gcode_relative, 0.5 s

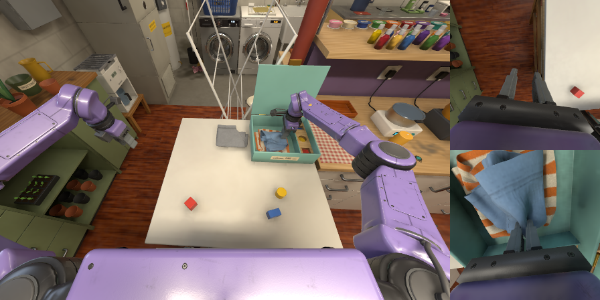R 634 -306 53, 0 0 -100, 99 -10 0, 11. L 479 373 192, 13 -4 -99, -31 -95 -1, 33. Base. Head 0 55. Camera 122 0 651, 57 0 -82, 0 -100 0

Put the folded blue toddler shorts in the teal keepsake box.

T1 G91 G1 X-1.3 Y-1.3 Z-15.7 A0.0 B0.0 C0.0 S6.2
